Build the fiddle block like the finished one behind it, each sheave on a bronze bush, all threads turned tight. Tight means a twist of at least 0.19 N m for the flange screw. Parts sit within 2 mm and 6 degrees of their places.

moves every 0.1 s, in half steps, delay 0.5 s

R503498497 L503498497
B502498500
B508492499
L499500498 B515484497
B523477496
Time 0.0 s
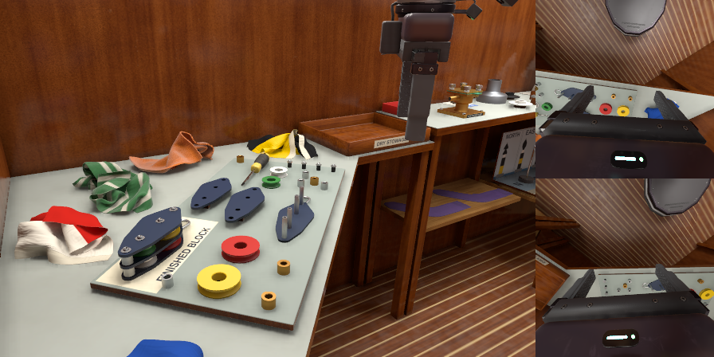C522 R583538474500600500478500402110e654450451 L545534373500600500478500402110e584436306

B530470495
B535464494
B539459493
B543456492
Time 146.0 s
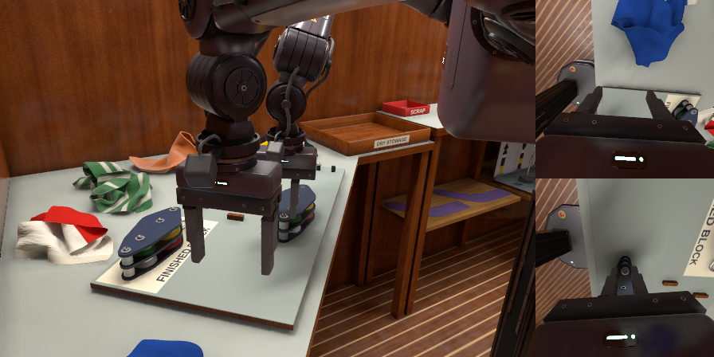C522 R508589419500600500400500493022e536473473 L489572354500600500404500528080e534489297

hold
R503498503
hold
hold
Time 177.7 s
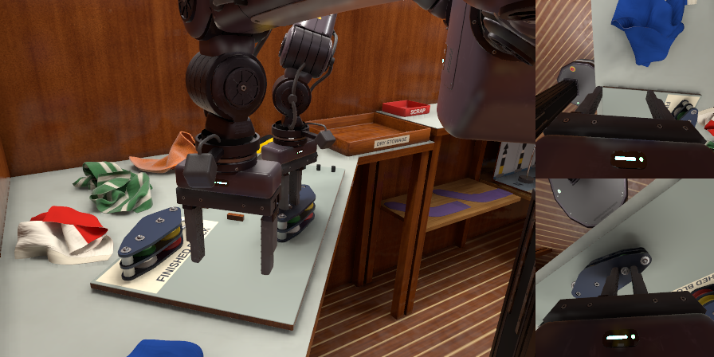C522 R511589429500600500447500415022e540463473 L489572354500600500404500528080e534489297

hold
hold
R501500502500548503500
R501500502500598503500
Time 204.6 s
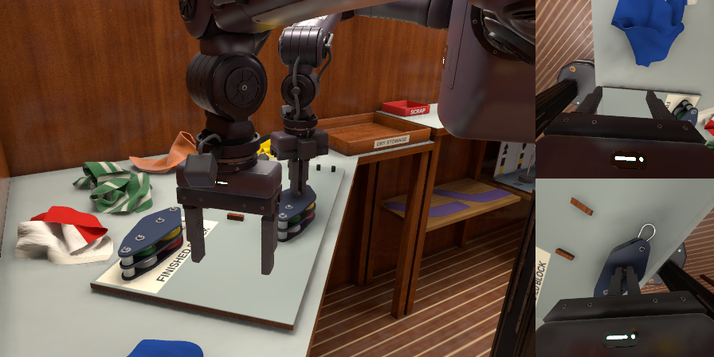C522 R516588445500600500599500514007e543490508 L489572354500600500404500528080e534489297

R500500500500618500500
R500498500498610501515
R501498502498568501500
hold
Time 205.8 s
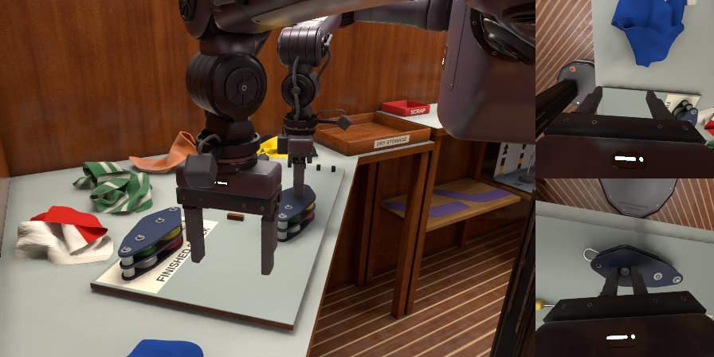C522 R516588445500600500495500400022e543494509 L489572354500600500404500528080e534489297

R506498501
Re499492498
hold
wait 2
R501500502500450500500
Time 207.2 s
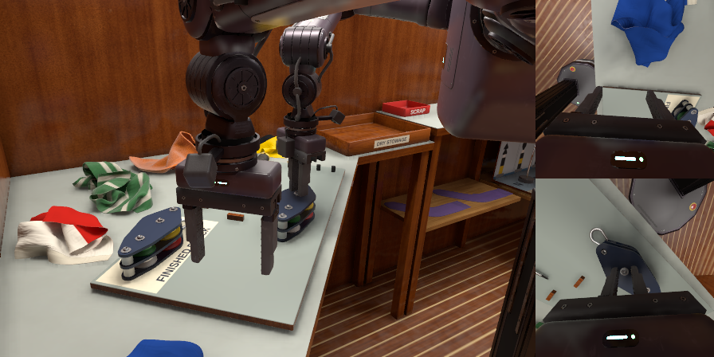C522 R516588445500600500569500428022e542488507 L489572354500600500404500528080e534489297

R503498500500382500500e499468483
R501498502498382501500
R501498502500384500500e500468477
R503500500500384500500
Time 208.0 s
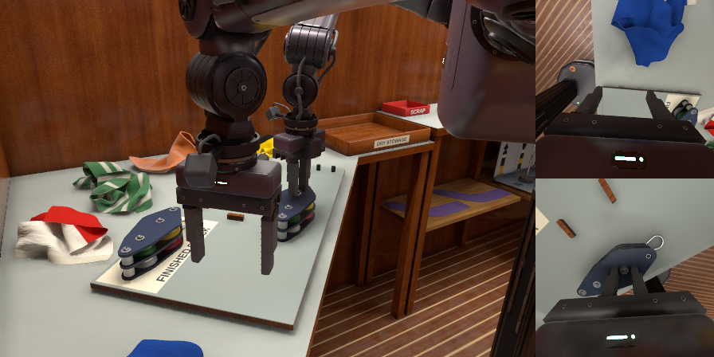C522 R516588445500600500555500584022e542475500 L489572354500600500404500528080e534489297

R503500503500384500500e499502498
R501498502500384500500e499500496
R500498500500382500500e499502498
R502498499498382501500e499502498
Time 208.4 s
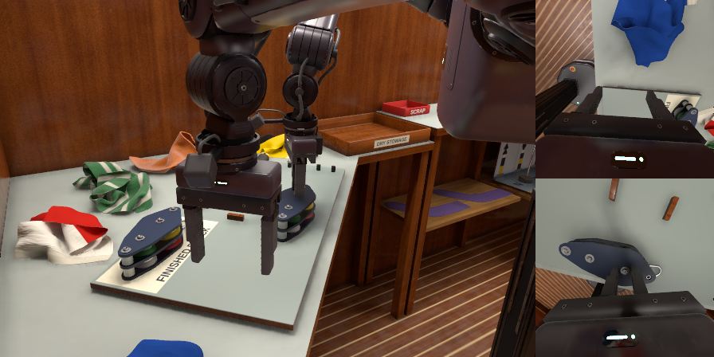C522 R516588445500600500469500595022e543469495 L489572354500600500404500528080e534489297

R503500500498384501500e499500498
R503498503500384500500e498504501
R501500502500384500500
R501500502500382500500
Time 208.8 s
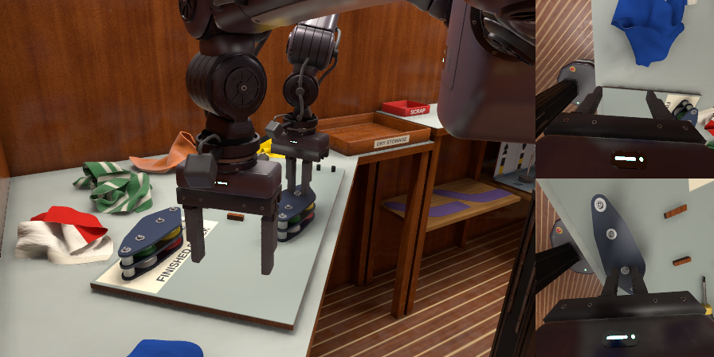C522 R516588445500600500406500535022e543468494 L489572354500600500404500528080e534489297

R503498500501390502478
R503498500500432500500
hold
hold
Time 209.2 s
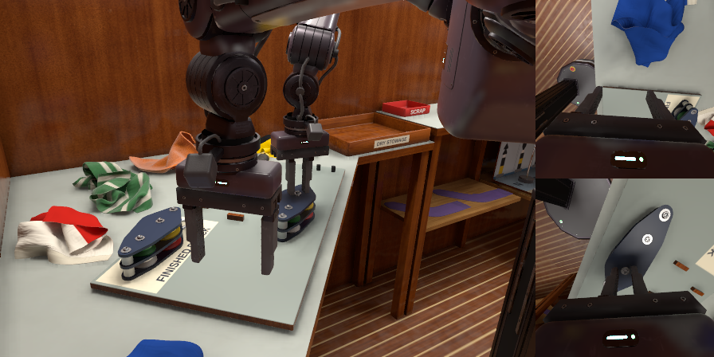C522 R516588445500600500414500449022e543467494 L489572354500600500404500528080e534489297

hold
hold
hold
hold
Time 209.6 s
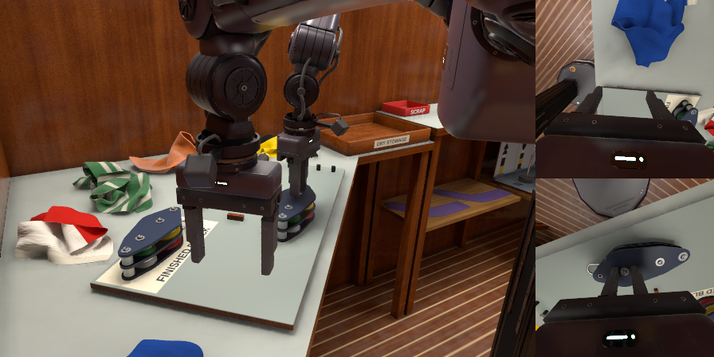C522 R516588445500600500452500412018e543464490 L489572354500600500404500528080e534489297

R503498500500548500500
R503498500500596500500
R503498500500612500500
R504498502500614500500
R504498502500616500500
R503498500500614500500
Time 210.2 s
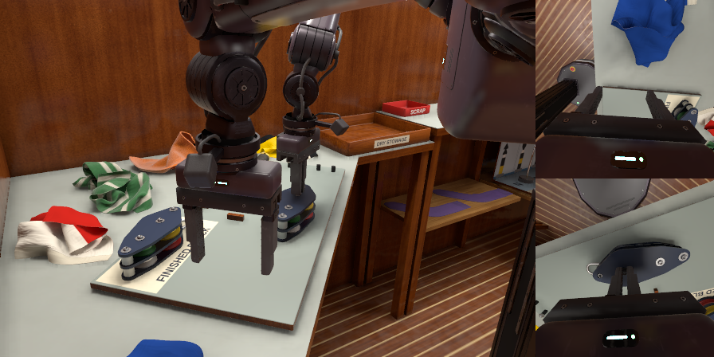C522 R516588445500600500447500415007e543465491 L489572354500600500404500528080e534489297

R503498500500614500500
R503498500498614501500e500528518
R503498500500614500500
R503498500500614500500
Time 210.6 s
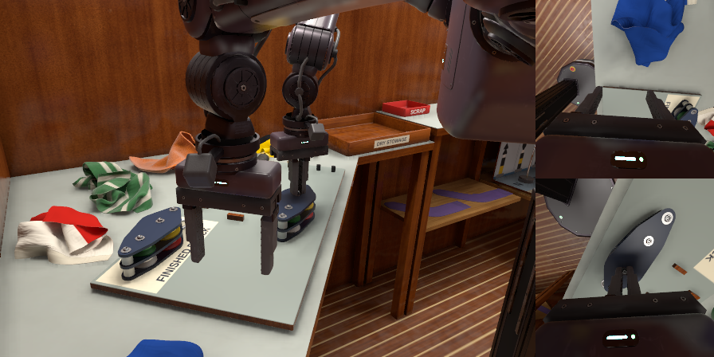C522 R516588445500600500401500485007e542472498 L489572354500600500404500528080e534489297

R503498500500614500500
R503498500500616500500e500526513
R503498500500614500500
R503498500500614500500
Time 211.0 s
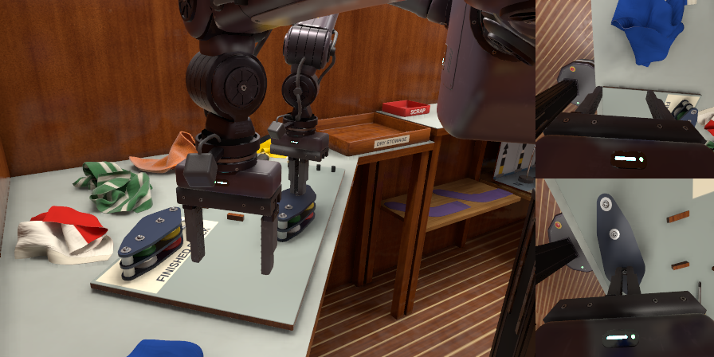C522 R516588445500600500425500566007e542479502 L489572354500600500404500528080e534489297

R503498500500616500500
R503498500500614500500e501522507
R503498500500614500500e500512503
R503498500500614500500e499502498
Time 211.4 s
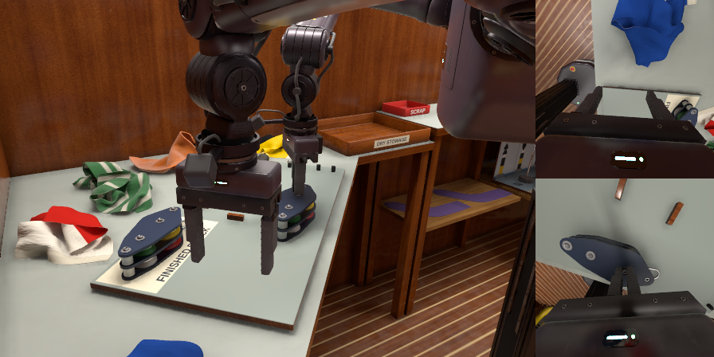C522 R516588445500600500514500599007e542485506 L489572354500600500404500528080e534489297

R502498499500614500500e497504497
R502498499500614500500e499496498
R502498499500616500500e500502503
R501498502500616500500e500494500
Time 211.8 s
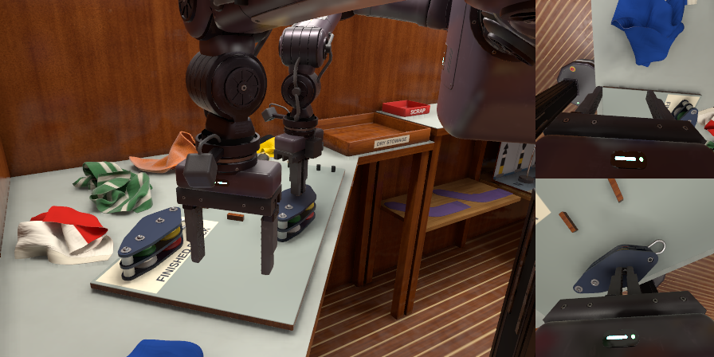C522 R516588445500600500579500562007e543490508 L489572354500600500404500528080e534489297

R501498502498614501500e501500502
R501498502500614500500e499502498
R501498502500616500500e499498498
R501498502500608500515
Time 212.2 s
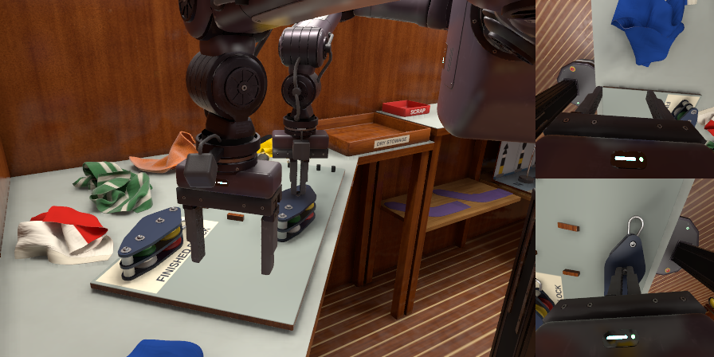C522 R516588445500600500598500479007e543491507 L489572354500600500404500528080e534489297

R501498502500566500500
hold
hold
R504498502498500501500
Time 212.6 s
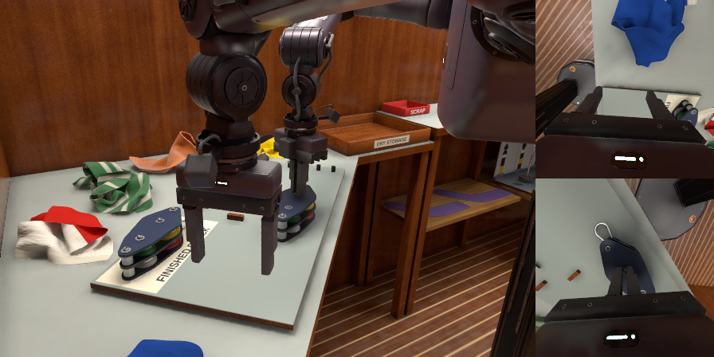C522 R516588445500600500546500411007e543490507 L489572354500600500404500528080e534489297

hold
R503500500500500500500
R503500500
hold
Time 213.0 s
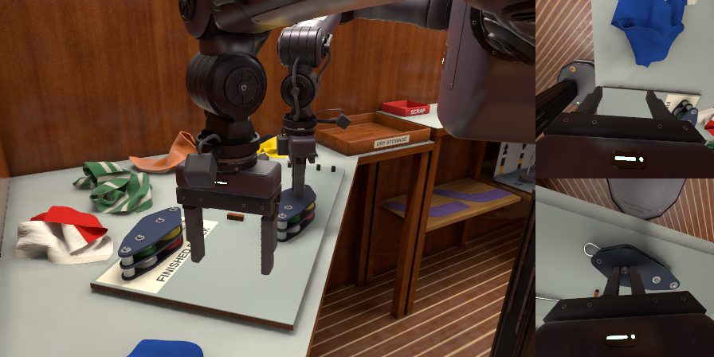C522 R516588445500600500507500400022e543492508 L489572354500600500404500528080e534489297

R503498500500492500500
R503498500500450500500e497486493
R503498500500406500500
R503498503500388500500e498470491
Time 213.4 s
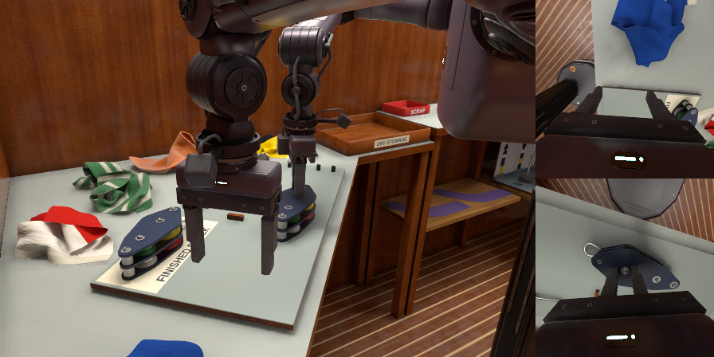C522 R516588445500600500507500400022e543492508 L489572354500600500404500528080e534489297

R503500503500384500500
R503500500498384501500e497470484
R503498500498384501500
R503498500501384502500
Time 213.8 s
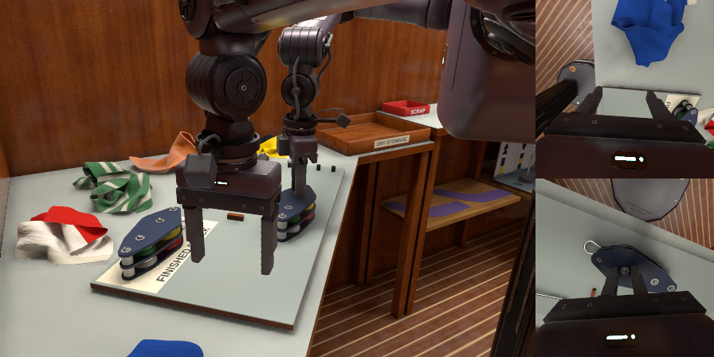C522 R516588445500600500533500406022e542489507 L489572354500600500404500528080e534489297

R503500500501384502500e496472480
R503498500500382500500
R501498502500384500500e499468480
R504498502500384500500
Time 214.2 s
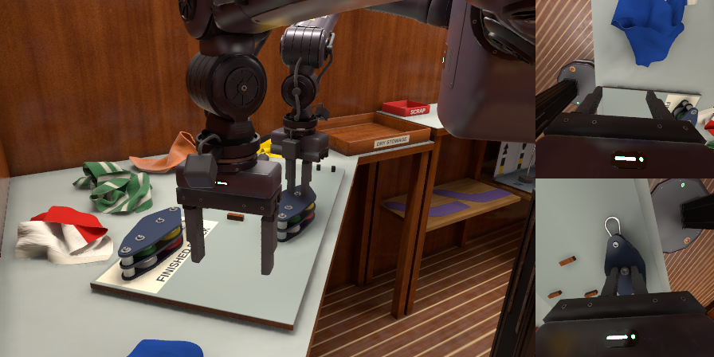C522 R516588445500600500594500466022e542482505 L489572354500600500404500528080e534489297

R504498502500384500500
R503500500500384500500e500470472
R501500502500384500500
R501498502500384500500e501484486
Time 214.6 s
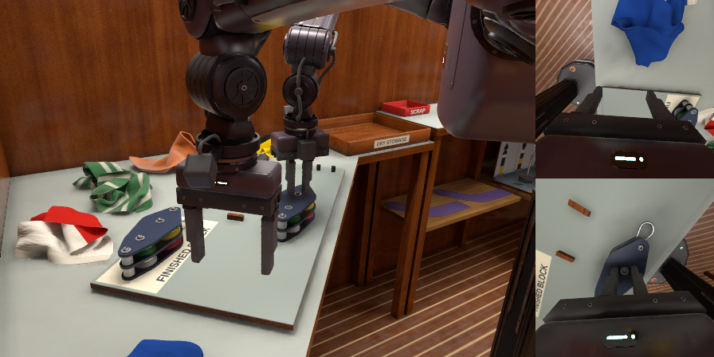C522 R516588445500600500585500552022e542476500 L489572354500600500404500528080e534489297

R503498500498384501500
R504498502498384501500e500500500
R501498502500384500500e498510507
R501500502500384500500e497504500
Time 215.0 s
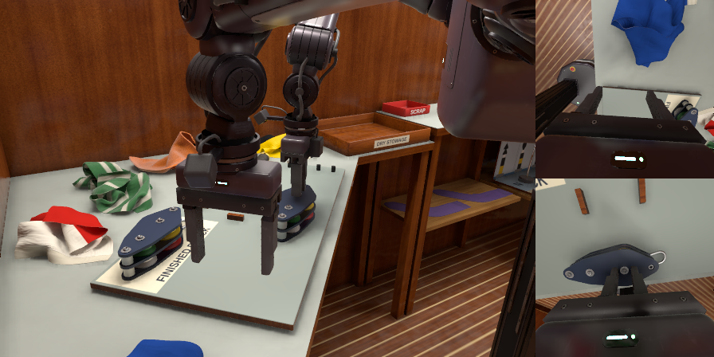C522 R516589445500600500514500599022e542469495 L489572354500600500404500528080e534489297

R501498502500382500500e499502498
R503498500500382500500e499500496
R503500500500384500500e499502498
R503498500500384500500e497500497
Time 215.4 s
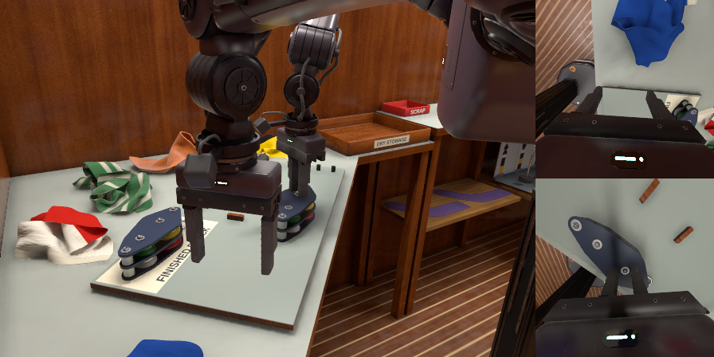C522 R517588445500600500432500573022e543468495 L489572354500600500404500528080e534489297

R503498500500384500500e497498497
R501500502498384501500
R503500500500392500478
R504498502500432500500
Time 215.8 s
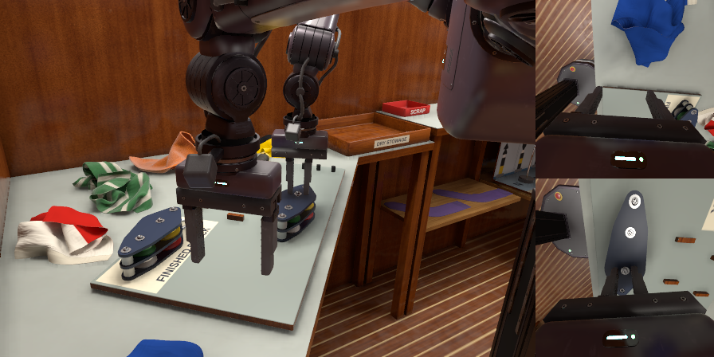C522 R516588445500600500400500492022e543468494 L489572354500600500404500528080e534489297

R504498502500478500500
hold
hold
hold
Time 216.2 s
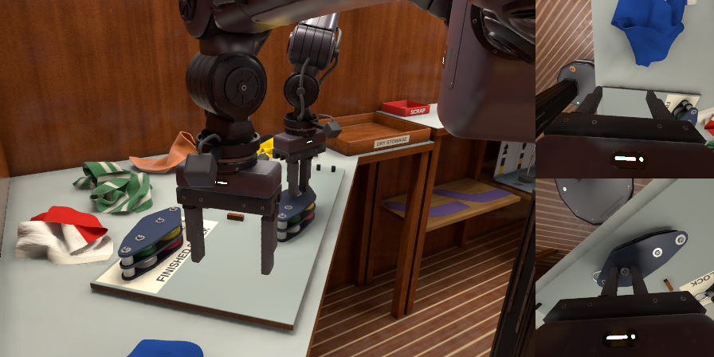C522 R516588445500600500443500418022e543465491 L489572354500600500404500528080e534489297

hold
hold
hold
hold
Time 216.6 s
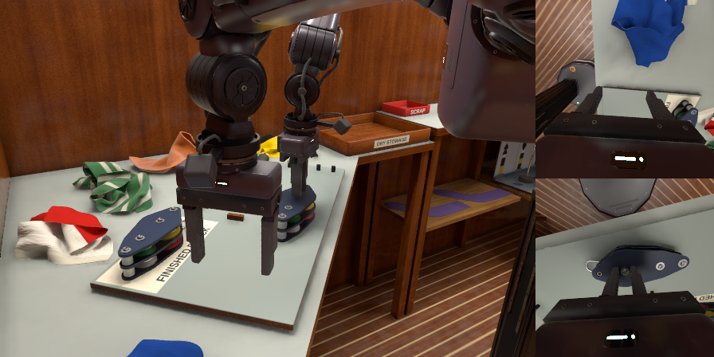C522 R517588445500600500460500408008e543464491 L489572354500600500404500528080e534489297

R501500502500550500500
R501500502500598500500
R501500502500614500500
R503500503500616500500
R503500503500618500500
R504500502500618500500e498530520
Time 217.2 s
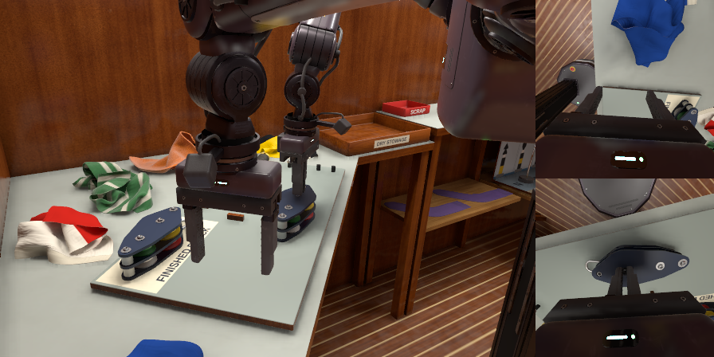C522 R517588445500600500446500416007e543466492 L489572354500600500404500528080e534489297

R504500502500616500500
R504500502500616500500
R504500502500616500500
R506500501500616500500e499530514
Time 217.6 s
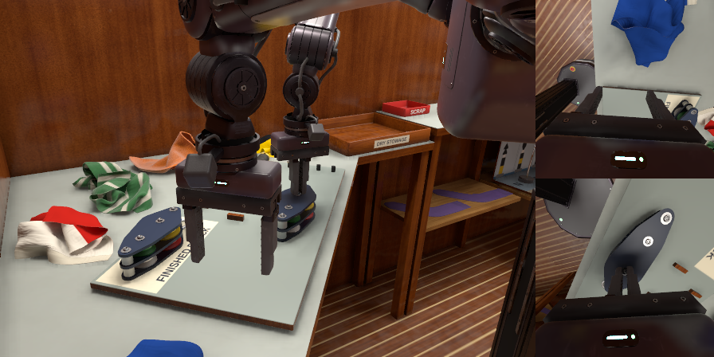C522 R516588445500600500401500489007e542473499 L489572354500600500404500528080e534489297

R504500499500616500500
R504500499500616500500
R503500500500616500500e499530508
R504500499498616501500
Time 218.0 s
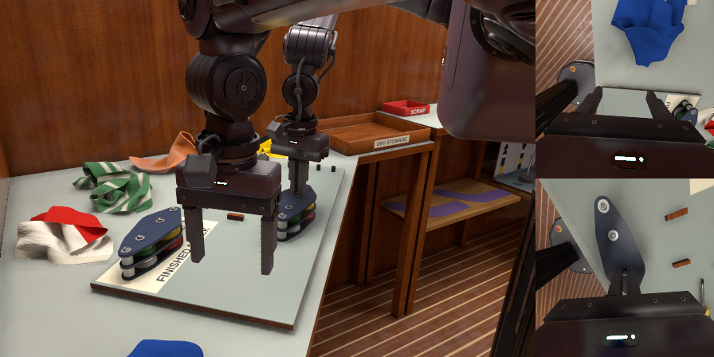C522 R516588445500600500429500570007e542480503 L489572354500600500404500528080e534489297

R503500497498616501500
R503500497499616498500e498516501
R502500499499616498500e499498498
R500500497498616501500
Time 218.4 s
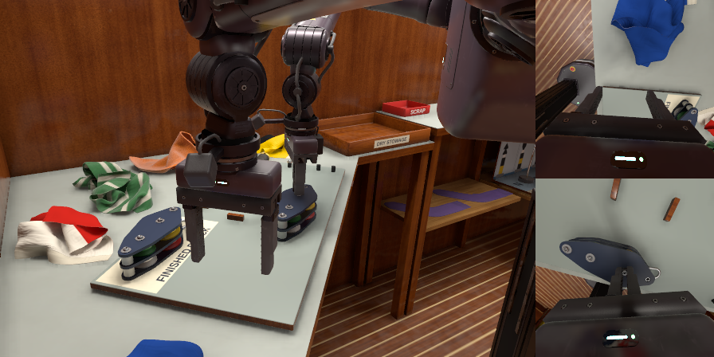C522 R516588445500600500510500599007e542486506 L489572354500600500404500528080e534489297

R500500497498616501500e500498500
R500500497498616501500
R500500500500616500500e499496498
R500500500500618500500e499496498
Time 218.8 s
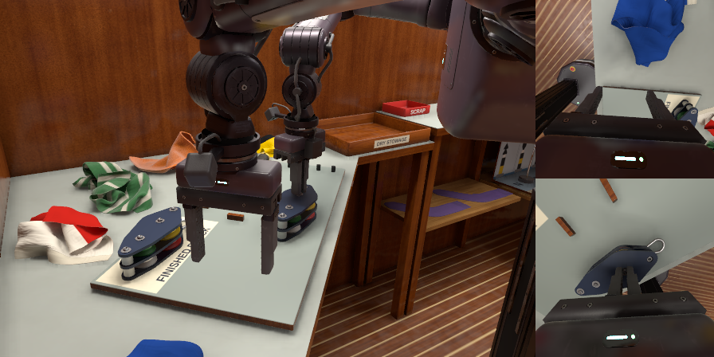C522 R517588445500600500584500555007e543490507 L489572354500600500404500528080e534489297

R499500498500618500500e497504497
R500500500498616501500e500504500
R500500500500616503500
R500500500500608500515e500516503
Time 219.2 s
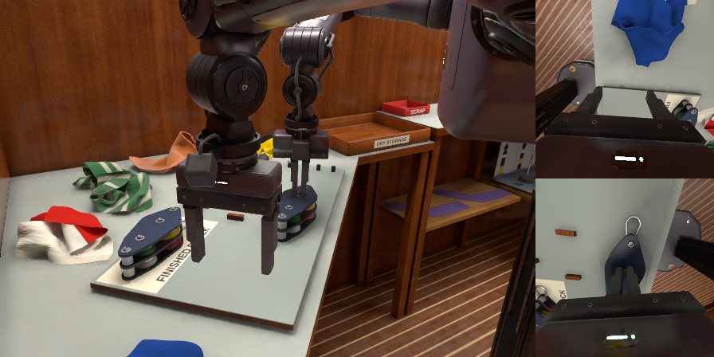C522 R517588445500600500595500469007e543490507 L489572354500600500404500528080e534489297

R498500501500566500500
R498500501500524503500
hold
hold
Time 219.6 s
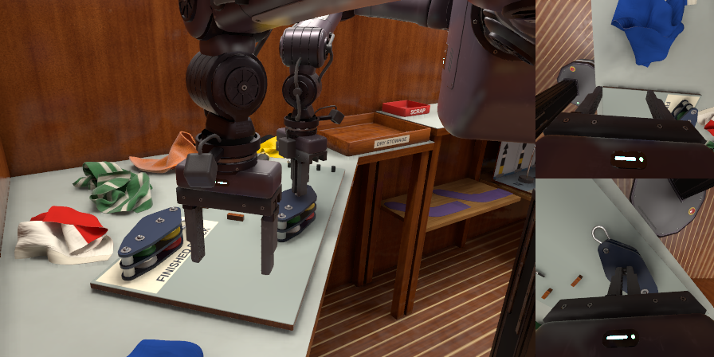C522 R517588445500600500535500407007e543491508 L489572354500600500404500528080e534489297

R503500500500498500500
R503498500
hold
hold
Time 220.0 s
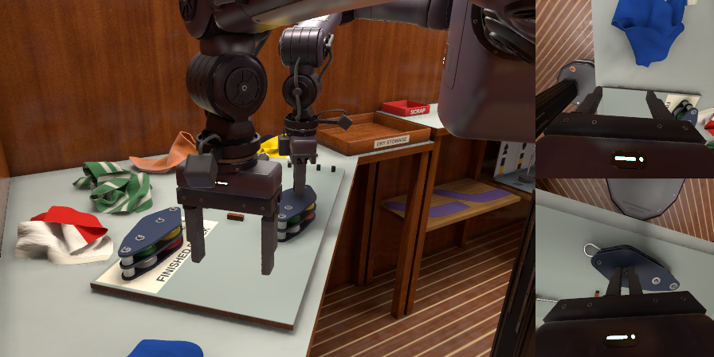C522 R516589445500600500506500400022e543493508 L489572354500600500404500528080e534489297

hold
R503500503500450500500
R504500502500400500500
R503498500500386500500e497472490
R503498500500384500500
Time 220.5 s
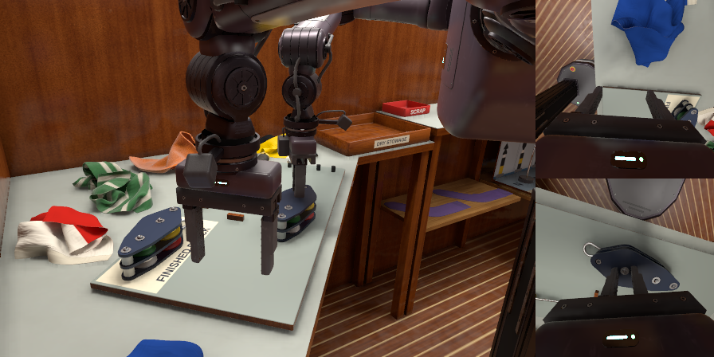C522 R516589445500600500506500400022e543492508 L489572354500600500404500528080e534489297

R503498500500382500500
R504498502500384500500e497470484
R501498502500384500500
R501500502500384500500
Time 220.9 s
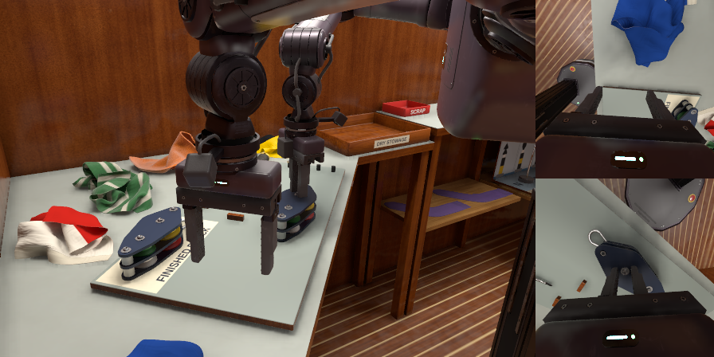C522 R517589445500600500561500421022e542489507 L489572354500600500404500528080e534489297

R503500500498384501500e499470483
R504498502498384501500
R501498502501384502500
R503500500500384500500e498470476
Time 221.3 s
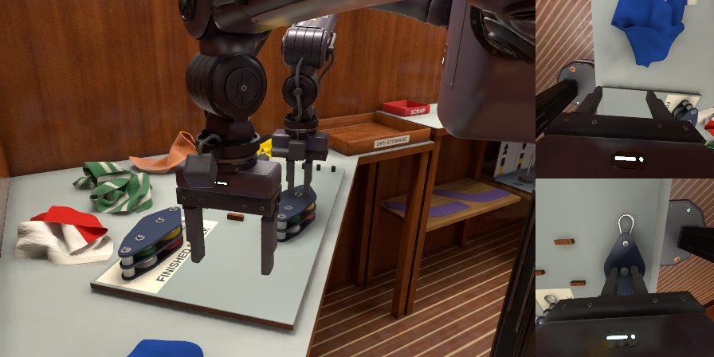C522 R517589445500600500600500498022e542482504 L489572354500600500404500528080e534489297

R503498500500384500500
R501498502500384500500
R503498500500382500500e501470473
R503498503498382501500e501484486
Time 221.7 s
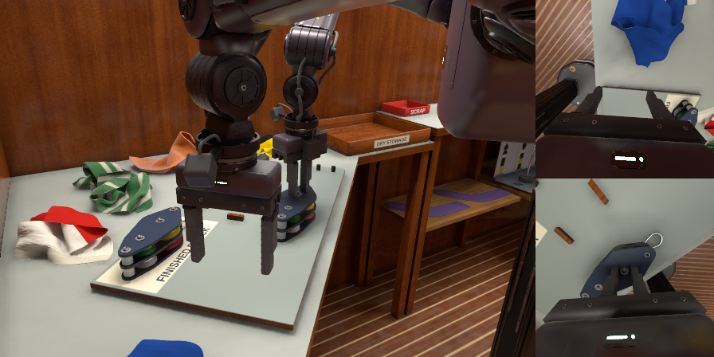C522 R517589445500600500564500577022e542476500 L489572354500600500404500528080e534489297

R504498502498384501500
R501500502500386500500e499500496
R501500502500384500500e497506500
R503500500500384500500e497504500
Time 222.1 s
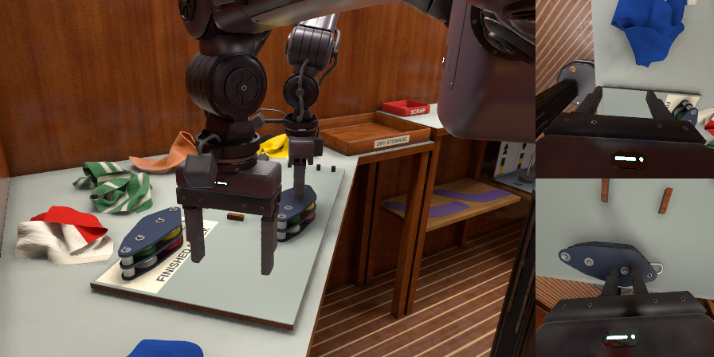C522 R517589445500600500480500598022e542469494 L489572354500600500404500528080e534489297

R503498500500384500500e498506501
R503498500500382500500e498506501
R501498502498382501500e500500500
R501498502498384501500
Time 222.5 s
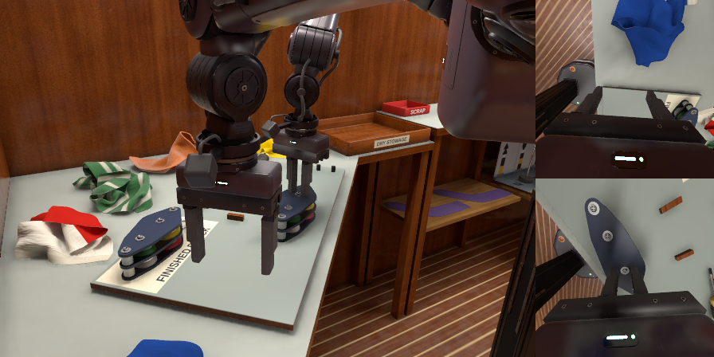C522 R517589445500600500411500546022e542468494 L489572354500600500404500528080e534489297

R503500500500384500500
R503500500501392502478
R503498500500434500500
R504498502500476500500
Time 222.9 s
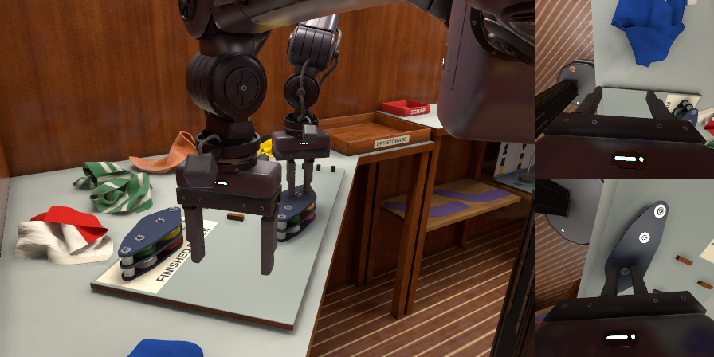C522 R517589445500600500409500460022e542468494 L489572354500600500404500528080e534489297

hold
hold
hold
hold
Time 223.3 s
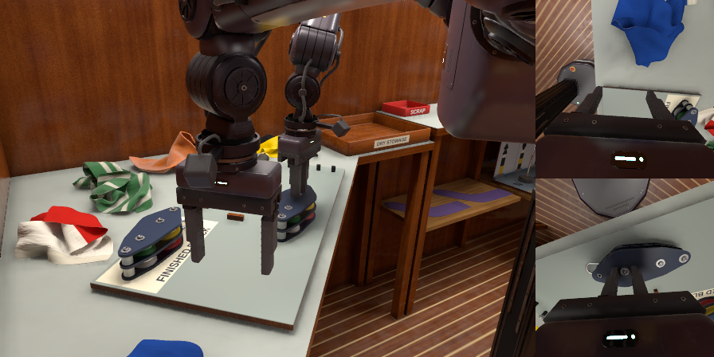C522 R517589444500600500460500408022e543463489 L489572354500600500404500528080e534489297

hold
R501498502500550500500
R501500502500600500500
R501500502500614500500
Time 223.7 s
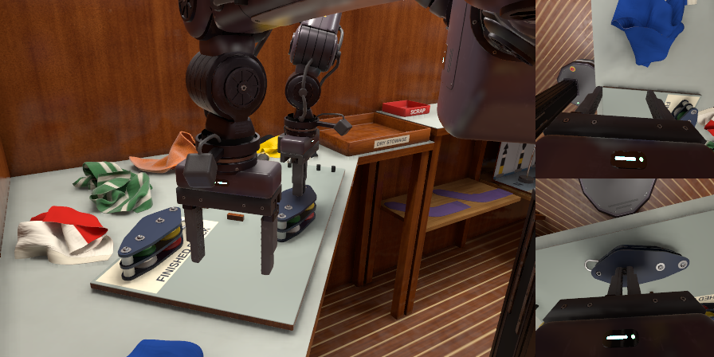C522 R517589445500600500460500408007e543463489 L489572354500600500404500528080e534489297

R501500502500616500500
R501500502500616500500
R504500502498616501500e498530523
R504500502498616501500
R504500502500616500500
